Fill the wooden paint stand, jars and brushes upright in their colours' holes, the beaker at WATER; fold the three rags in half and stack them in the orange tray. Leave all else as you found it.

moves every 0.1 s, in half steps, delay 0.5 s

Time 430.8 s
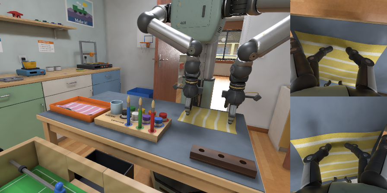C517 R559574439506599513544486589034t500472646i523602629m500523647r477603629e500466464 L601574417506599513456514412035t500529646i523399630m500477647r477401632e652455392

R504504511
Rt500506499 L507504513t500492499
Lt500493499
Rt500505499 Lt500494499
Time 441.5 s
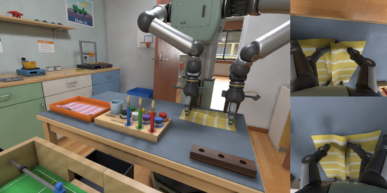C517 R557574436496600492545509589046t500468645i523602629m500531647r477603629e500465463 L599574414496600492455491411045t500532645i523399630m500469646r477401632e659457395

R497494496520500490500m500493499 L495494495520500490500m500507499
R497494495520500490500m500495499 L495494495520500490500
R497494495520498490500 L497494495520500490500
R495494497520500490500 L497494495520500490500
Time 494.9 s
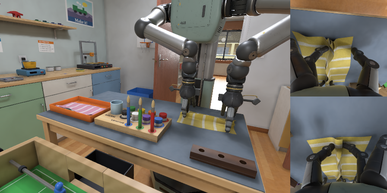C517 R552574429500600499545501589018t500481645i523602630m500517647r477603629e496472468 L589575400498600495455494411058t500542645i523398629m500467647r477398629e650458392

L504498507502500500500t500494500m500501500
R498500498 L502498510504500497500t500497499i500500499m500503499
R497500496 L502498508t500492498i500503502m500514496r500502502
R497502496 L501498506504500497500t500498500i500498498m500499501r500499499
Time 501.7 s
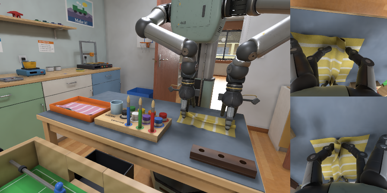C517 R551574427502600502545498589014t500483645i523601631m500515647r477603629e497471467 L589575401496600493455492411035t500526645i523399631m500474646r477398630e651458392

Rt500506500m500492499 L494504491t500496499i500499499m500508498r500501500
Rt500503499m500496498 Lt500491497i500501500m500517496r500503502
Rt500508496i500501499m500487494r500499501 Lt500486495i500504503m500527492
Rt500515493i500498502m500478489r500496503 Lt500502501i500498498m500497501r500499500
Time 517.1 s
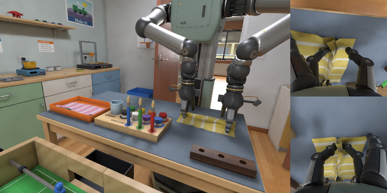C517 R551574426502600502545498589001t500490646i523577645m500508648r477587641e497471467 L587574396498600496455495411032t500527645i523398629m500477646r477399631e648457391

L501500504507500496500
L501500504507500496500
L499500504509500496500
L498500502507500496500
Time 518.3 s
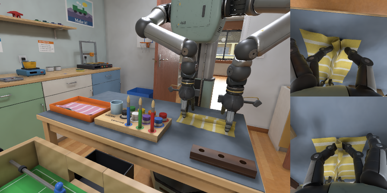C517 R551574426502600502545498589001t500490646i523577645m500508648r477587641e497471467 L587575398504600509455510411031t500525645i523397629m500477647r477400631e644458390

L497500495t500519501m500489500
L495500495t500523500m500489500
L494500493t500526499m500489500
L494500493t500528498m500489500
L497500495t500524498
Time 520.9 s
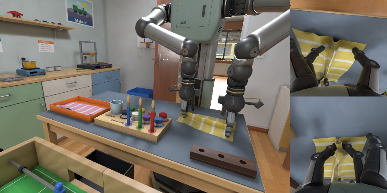C517 R551574426502600502545498589001t500490646i523577645m500508648r477587641e497471467 L585574393504600509455510411074t500546645i523397629m500455647r477400631e641456389

L501494506498500500500t500499500m500502500r500498498
L502490508496500501500t500496500m500505500
L502488510495500503500t500492500m500508500
L502490510495500503500t500490500m500510500
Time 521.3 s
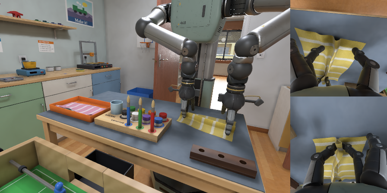C517 R551574426502600502545498589001t500490646i523577645m500508648r477587641e497471467 L585572393504600508455509411075t500547645i523397629m500455647r477400631e642455389

L502492510t500489500m500511500r500497497
L500494510496500501500t500489500m500512500
L500494510495500503500t500488500m500512500
L502496510t500488500m500507500
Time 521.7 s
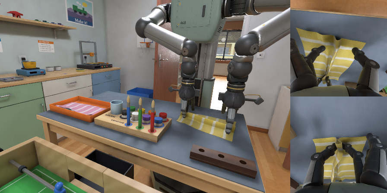C517 R551574426502600502545498589001t500490646i523577645m500508648r477587641e497471467 L586571394503600506455507411070t500545645i523397629m500458647r477400632e643455389

L502496510496500501500t500494500m500505500
L502496510496500501500t500494500m500504500
L504496509496500503500t500492498i500502502m500512497r500497498
L504498509t500497500i500499500m500502500r500496497
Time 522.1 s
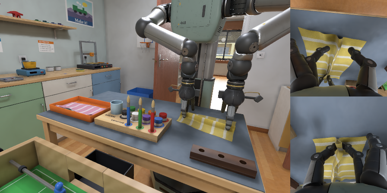C517 R551574426502600502545498589001t500490646i523577645m500508648r477587641e497471467 L586570395501600503455503411046t500534646i523397629m500470647r477401632e645454390

L504498509498500500500
L502498510496500501500t500501500
L502498510
L502500510r500498498
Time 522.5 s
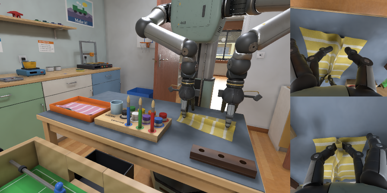C517 R551574426502600502545498589001t500490646i523577645m500508648r477587641e497471467 L586569397500600500455500411029t500525646i523397629m500478647r477401632e647454390

L504500507
L504500507
L501500506
L501502506
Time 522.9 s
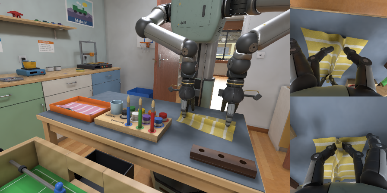C517 R551574426502600502545498589001t500490646i523577645m500508648r477587641e497471467 L587569398499600498455498411025t500522645i523398630m500480647r477399631e649454391

L501506506
L501508504
L500506502
L500506502
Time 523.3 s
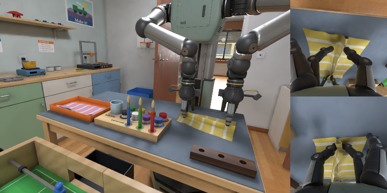C517 R551574426502600502545498589001t500490646i523577645m500508648r477587641e497471467 L588569400499600498455498411026t500522645i523398630m500479647r477399631e649455391

L498508502
L499508504
L501508504
L500508502
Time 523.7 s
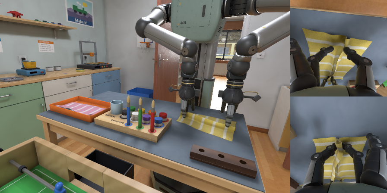C517 R551574426502600502545498589001t500490646i523577645m500508648r477587641e497471467 L588571400499600498455498411026t500522645i523398630m500479647r477399631e649455391

L500508502
L498508500t500503501
L500506502t500501501
L500504502t500501500
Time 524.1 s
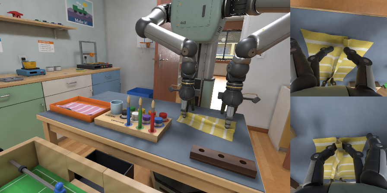C517 R551574426502600502545498589001t500490646i523577645m500508648r477587641e497471467 L588573400499600498455498411025t500522645i523398630m500479647r477399631e649456391

L500502502
L500504502
hold
hold
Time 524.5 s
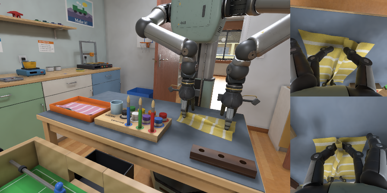C517 R551574426502600502545498589001t500490646i523577645m500508648r477587641e497471467 L588575400499600498455498411026t500522645i523398630m500479647r477399631e648457391

L500500502
L500494502m500499501
L500490500
L498488500
L498488498
L495490495
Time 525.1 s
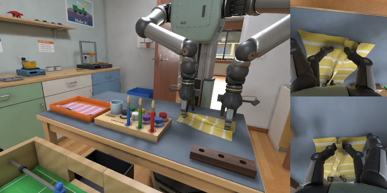C517 R551574426502600502545498589001t500490646i523577645m500508648r477587641e497471467 L588575400499600498455498411026t500523645i523398630m500480646r477399631e648458391

L494494493
L494498493
L495504495
L497506496
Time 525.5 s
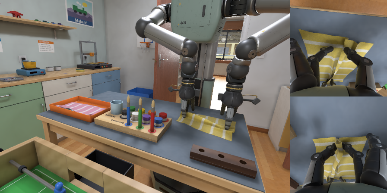C517 R551574426502600502545498589001t500490646i523577645m500508648r477587641e497471467 L588574400499600498455498411027t500523645i523398630m500479647r477399631e648457391

L498508500
L498510502t500502501
L500508502
L502508502
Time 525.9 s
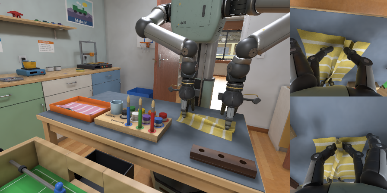C517 R551574426502600502545498589001t500490646i523577645m500508648r477587641e497471467 L587573398499600498455498411026t500522644i523398630m500479647r477399631e648457391

L505508503t500502502
hold
hold
Lt500502501
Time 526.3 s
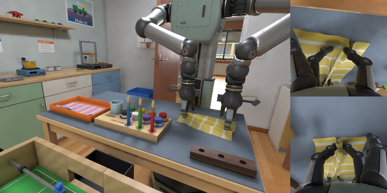C517 R551574426502600502545498589001t500490646i523577645m500508648r477587641e497471467 L586575398498600498455497411026t500522644i523398630m500479647r477399631e647457391

hold
L505502503
L505498503
L503492504t500502501
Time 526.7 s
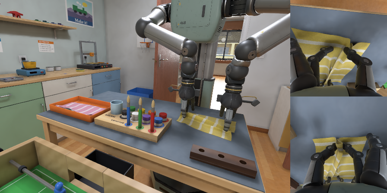C517 R551574426502600501545498589001t500490646i523577645m500508648r477587641e497471467 L586575398498600497455497411026t500522645i523398630m500479647r477399631e647458391

L503486505
L501482506
L499480504t500501500
L499482504t500499499
L501484504
L500488502
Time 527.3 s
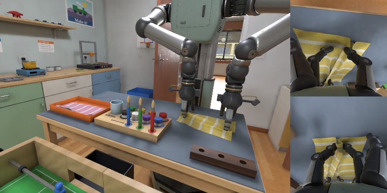C517 R551574426502600502545498589001t500490646i523577645m500508648r477587641e497471467 L586574398498600498455497411027t500523645i523398630m500479647r477399631e647457391

L498490502
hold
hold
hold
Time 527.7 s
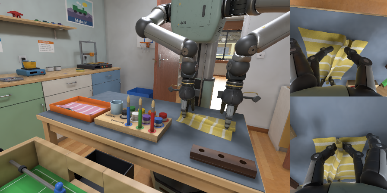C517 R551574426502600502545498589001t500490646i523577645m500508648r477587641e497471467 L587571398499600498455497411028t500524646i523398630m500479647r477399631e648456391

L498498498502500500500t500496500i500499499m500504500r500498498
L497498495504500497500t500496499m500506498
L496498493504500497500t500486495i500502501m500521492r500501500
L494500493504500497500t500498500i500499499m500502500r500498498
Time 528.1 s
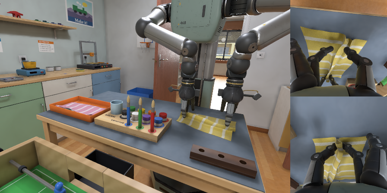C517 R551574426502600502545498589001t500490646i523577645m500508648r477587641e497471467 L587569398499600498455498411027t500523645i523398630m500479647r477399631e649455391

L495502495504500499500t500494498i500499499m500508497r500498498
L497504496504500499500t500504502m500492503r500497498
L500506500i500496496m500494502
L498508502t500503502m500493503r500496496e487500497
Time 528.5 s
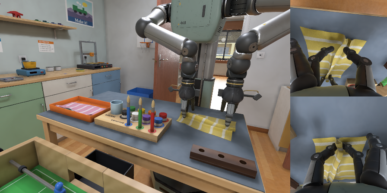C517 R551574426502600502545498589001t500490646i523577645m500508648r477587641e497471467 L587569398500600499455499411022t500521645i523398630m500482647r477399631e648455391

L498508502
L498508500i500497498r500498498
L500508502
L500506502i500497497
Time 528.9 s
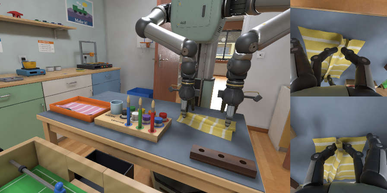C517 R551574426502600502545498589001t500490646i523577645m500508648r477587641e497471467 L586570396501600502455502411007t500515643i523401632m500490644r477401633e646455390

L500506502
L500508502i500499499
L500506502
L498504502
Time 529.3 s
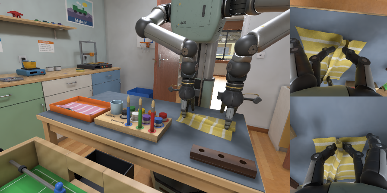C517 R551574426502600502545498589001t500490646i523577645m500508648r477587641e497471467 L585572396501600503455503411017t500518645i523400632m500484647r477398629e645455390

L498504502
L500504502
Lt500501500
hold
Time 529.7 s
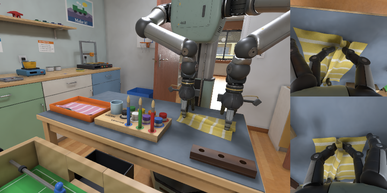C517 R551574426502600502545498589001t500490646i523577645m500508648r477587641e497471467 L586574396501600503455503411017t500518645i523397629m500484647r477397629e644456390

hold
hold
hold
L499500504
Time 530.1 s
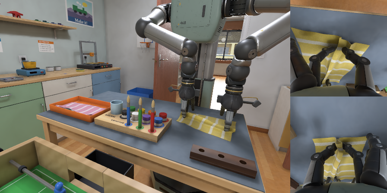C517 R551574426502600502545498589001t500490646i523577645m500508648r477587641e497471467 L586575396501600503455503411016t500518645i523397629m500484647r477397629e644457390

hold
L500500502
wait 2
L501500504t500498500m500502500
L502500508t500495500m500505500
hold
L504500509t500495500m500505500
L504500507502500498500t500494500m500505500
Lt500494500m500505500
Lt500494500m500505500
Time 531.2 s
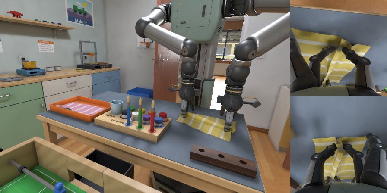C517 R551574426502600502545498589001t500490646i523577645m500508648r477587641e497471467 L586575396501600502455502411016t500518645i523397629m500484647r477397629e644457390

L501502506t500493499m500506499
Lt500493499m500506499
Lt500492499m500507499
Lt500494497m500507497
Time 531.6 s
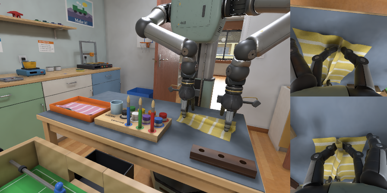C517 R551574426502600502545498589001t500490646i523577645m500508648r477587641e497471467 L586575396501600503455503411006t500514646i523397629m500490647r477397629e644457390

Lt500487494i500504504m500517492r500504504
Lt500481491i500506505m500525486r500506505
Lt500480490i500506505m500527485r500506505
Li500506505r500506505
Li500506505r500506505
Li500507505r500507505
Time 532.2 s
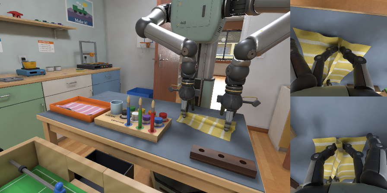C517 R551574426502600502545498589001t500490646i523577645m500508648r477587641e497471467 L586575397501600503455503411001t500512646i523397629m500493648r477397629e644457390

hold
hold
L501502504i500504503r500505503
R498498502 L501500504i500505503r500505503
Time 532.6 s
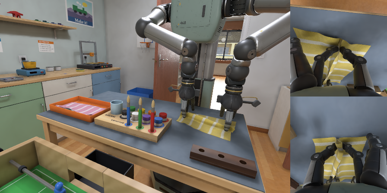C517 R551574426502600502545498589001t500490646i523577645m500508648r477587641e497471467 L586575397501600503455503411000t500511646i523404635m500493647r477404635e644457390

R498496502 L501496504500500500500i500504502r500505503
L501492504i500501500r500504502
R500494500 L501490506i500502501
R500490500 L501486506i500504502r500502501
R500490502498500500500 L501484504498500500500r500503501
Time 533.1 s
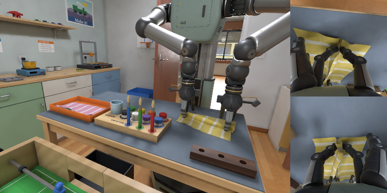C517 R551574426502600502545498589001t500490646i523577645m500508648r477587641e497471467 L586575397502600503455503411000t500511646i523411640m500493647r477411640e644457390

R498490502 L499484504
R498490500 L499484504i500502501
R498490500 L501484504i500502501r500503501
R498490500 L501486504
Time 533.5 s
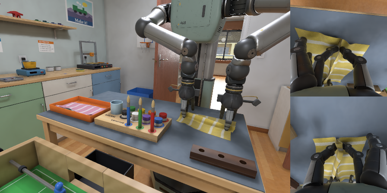C517 R550574426502600502545498589000t500490646i523577645m500508648r477587641e497471467 L586574397502600503455503411000t500511646i523415642m500494647r477417643e645457390

R498490500498500500500 L501486506
R500492502 L501486506498500500500i500501500
R500494502 L501488504
R500494502 L501490504i500501500
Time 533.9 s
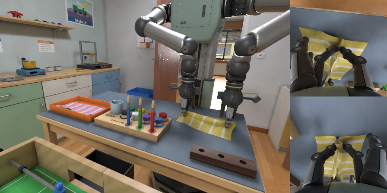C517 R550572426501600501545499589000t500490646i523577645m500508648r477587641e496470467 L587571398501600502455502411000t500511646i523419644m500494647r477420644e646455390

L498492502i500501500
R498496502 L498494502
hold
L501496504
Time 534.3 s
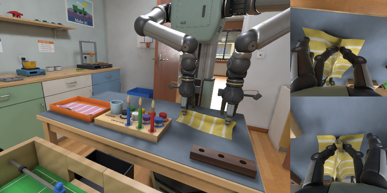C517 R550570425501600500545499589000t500490646i523577645m500508648r477587641e496469467 L587568398501600502455502411000t500511646i523421645m500494647r477422645e647454390

hold
hold
hold
R500496502 L498498502
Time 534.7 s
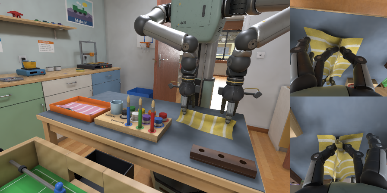C517 R550570425501600500545499589000t500490646i523577645m500508648r477587641e495469467 L587567398501600501455502411000t500511646i523422645m500494647r477422645e648454390

L498496502
R500492502 L500492502
R498490502 L501488504
R498488502 L501484504
R498486502 L499482504
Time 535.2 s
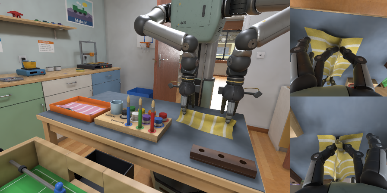C517 R550570425501600500545499589000t500490646i523577645m500508648r477587641e495469467 L587566398501600501455502411000t500511646i523422645m500494647r477422645e648453390

R498482500 L499480504
R498480500 L499476504
R500478502e499482494 L501472504
R500476502498500500500e498474492 L501470506
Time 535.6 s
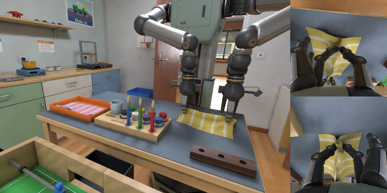C517 R550568425501600500545499589000t500490646i523577645m500508648r477587641e495468466 L587565398501600501455502411000t500511646i523422645m500494647r477422645e648453390

R498472500e498468490 L501468506498500502500
R498472500e498472492 L501464506
R500468498 L501464506
R498466498 L499464506
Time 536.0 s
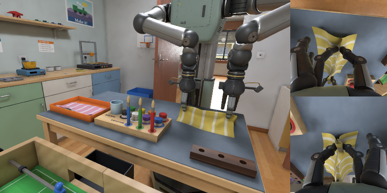C517 R550565425501600500545499589000t500490646i523577645m500508648r477587641e494466466 L587560399501600501455502411000t500511646i523422645m500494647r477422645e649451390

R496468501e500470492 L499464504
R496468501e498460492 L501462506
R498468500e499466494 L501462506
R500470500e499474496 L501464506
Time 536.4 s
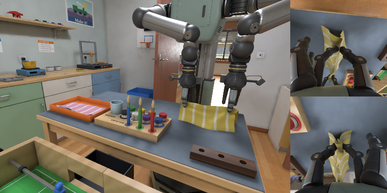C517 R549559424501600499545500589000t500490646i523577645m500508648r477587641e493460465 L587553399500600501455500411000t500511646i523422645m500494647r477422645e652448391

R500472498e501476496 L499466504e500482500
R498474498498500500500e501474496 L499470506e500482500
R498476500e501474496 L499472504e498482502
R498480502e502476498 L501474504e502482498
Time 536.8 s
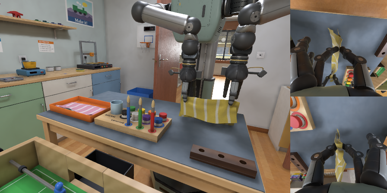C517 R549552424501600499545500589000t500490646i523577645m500508648r477587641e492454463 L588546400500600500455500411000t500511646i523422645m500494647r477422645e654445391

R498482502e502482498 L501478506e502482498
R498484502 L501482506e498486500
R498486502 L499484504498500500500e500490500
R498490502 L499488504
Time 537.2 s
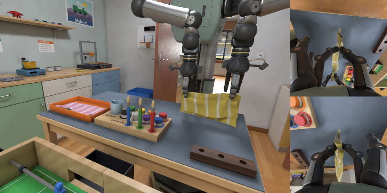C517 R549547423500600499545501589000t500490646i523577645m500508648r477587641e492448463 L588539400500600500455500411000t500511646i523422645m500494647r477422645e655442391

R500494502 L499492504
R500494502 L498492502
hold
L500498502
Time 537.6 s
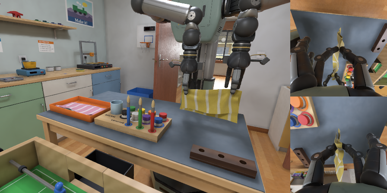C517 R548543423500600499545501589000t500490646i523577645m500508648r477587641e492444463 L588535401500600500455500411000t500511646i523422645m500494647r477422645e655438392

hold
hold
hold
hold
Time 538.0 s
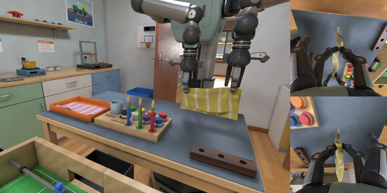C517 R548542423500600499545501589000t500490646i523577645m500508648r477587641e492443463 L588533401500600500455500411000t500511646i523422645m500494647r477422645e655437392

R496498503 L497498505
R495498503 L495498505
R491498506 L491498506
R488498509 L488498509e482490493
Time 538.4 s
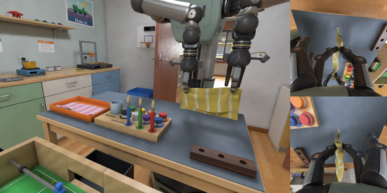C517 R548542423500600499545501589000t500490646i523577645m500508648r477587641e492443463 L588534401500600500455500411000t500511646i523422645m500494647r477422645e656437392

R482498510 L482498510e478484490
R478498511 L478496511e469484490
R474500512 L474498514
R470500512 L470498512
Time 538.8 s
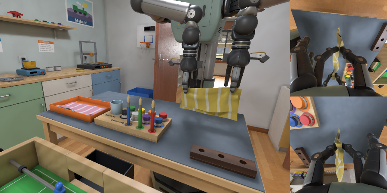C517 R548542423500600499545501589000t500490646i523577645m500508648r477587641e491443463 L587534401500600500455500411000t500511646i523422645m500494647r477422645e655437391

R466500515 L468498515
R463498518 L464496516
R459498519 L459498519
R455498520 L454498522
